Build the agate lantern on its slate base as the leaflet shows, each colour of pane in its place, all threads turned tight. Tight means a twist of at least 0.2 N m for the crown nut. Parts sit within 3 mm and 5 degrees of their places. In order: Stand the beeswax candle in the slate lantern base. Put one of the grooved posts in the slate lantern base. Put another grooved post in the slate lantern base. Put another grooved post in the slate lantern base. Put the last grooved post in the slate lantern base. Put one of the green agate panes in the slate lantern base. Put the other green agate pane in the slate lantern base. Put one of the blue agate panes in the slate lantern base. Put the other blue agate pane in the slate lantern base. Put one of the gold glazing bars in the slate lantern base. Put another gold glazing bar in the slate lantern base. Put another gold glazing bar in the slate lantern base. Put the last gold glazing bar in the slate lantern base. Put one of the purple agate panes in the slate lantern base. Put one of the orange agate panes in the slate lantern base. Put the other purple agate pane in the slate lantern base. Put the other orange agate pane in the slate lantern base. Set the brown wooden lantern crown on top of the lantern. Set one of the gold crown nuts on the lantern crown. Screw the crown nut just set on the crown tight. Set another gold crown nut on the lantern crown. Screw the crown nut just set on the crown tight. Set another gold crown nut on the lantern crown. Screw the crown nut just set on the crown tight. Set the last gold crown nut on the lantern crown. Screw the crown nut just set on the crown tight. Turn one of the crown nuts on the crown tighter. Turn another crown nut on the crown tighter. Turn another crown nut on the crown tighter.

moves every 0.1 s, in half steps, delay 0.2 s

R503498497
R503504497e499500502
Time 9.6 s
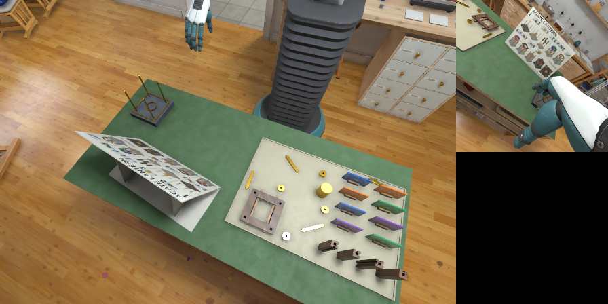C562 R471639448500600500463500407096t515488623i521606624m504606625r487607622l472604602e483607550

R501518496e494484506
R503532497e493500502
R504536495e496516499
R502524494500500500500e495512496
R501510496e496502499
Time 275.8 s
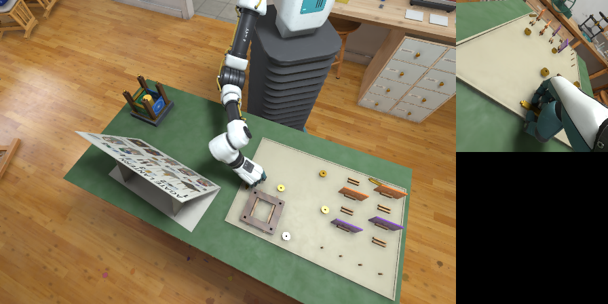C562 R515705329500600500591500459008t518531607i518563608m506544574r490541566l479539560e496661415

R513498498
R511498497
R507498498
R504498501
hold
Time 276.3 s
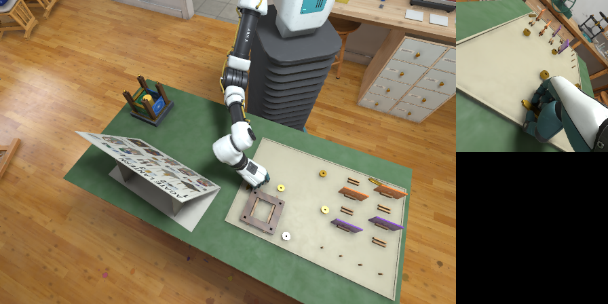C562 R518705328500600500591500459008t518531607i518563608m506544574r490541566l479539560e499661414

hold
Rt499505500i500495500
hold
Rt500504500
Rt500501500i500497500
R501498502t501500498i501497498
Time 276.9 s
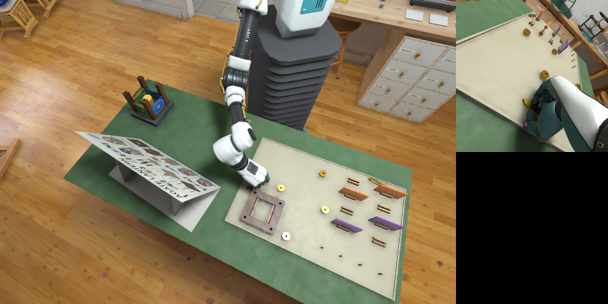C562 R518705328500600500591500459003t517534607i518560608m506544574r490541566l479539560e500662414

R501500502t501503497i501495497m500500497r500500497l500500498
Rt501506496i501493496
Ri501494497m500500497l501500497
Rt500507497i501494498m500500497r500500497
Rm500500497l501501497
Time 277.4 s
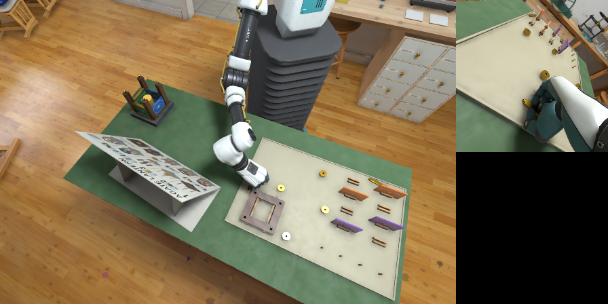C562 R518706328500600500591500459002t518534606i519558607m506544571r490541563l479539558e500662414

R501500502i501493498m500500497r500500497
Rt501507497m500500497r500500497l500500498
Rm500500497l500500498
R499500502m500500497r500501497l500500498
hold
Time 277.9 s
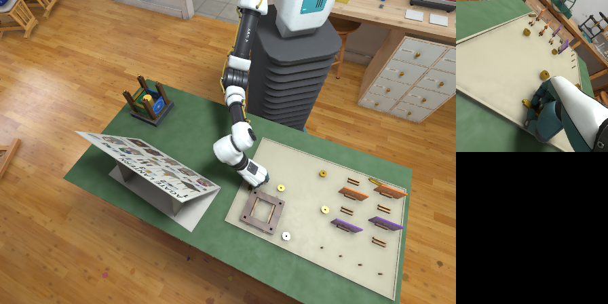C562 R518705328500600500591500459001t517534606i518558607m506544567r491540559l479540554e500662414

Rm500501497l500501498
hold
R501496502r499501499
R501492502
R501486502
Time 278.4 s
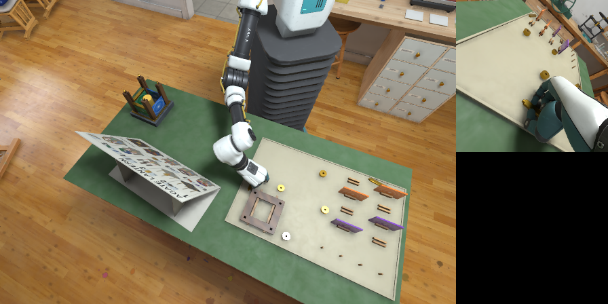C562 R518705328500600500591500459002t517534606i518558607m506545563r491541557l479541551e500662414

R502478501
R502474501
R501460502
R501446502
R501436502
